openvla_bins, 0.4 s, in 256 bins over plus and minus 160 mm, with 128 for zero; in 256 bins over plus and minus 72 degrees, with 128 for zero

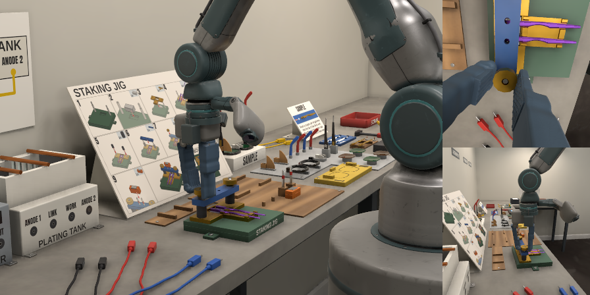R -28 84 1421, 4 98 18, 72 10 -69, 27. Base. Camera 454, -1 -98 -21

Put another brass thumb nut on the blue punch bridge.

120 129 126 128 214 146 0 128 128 128
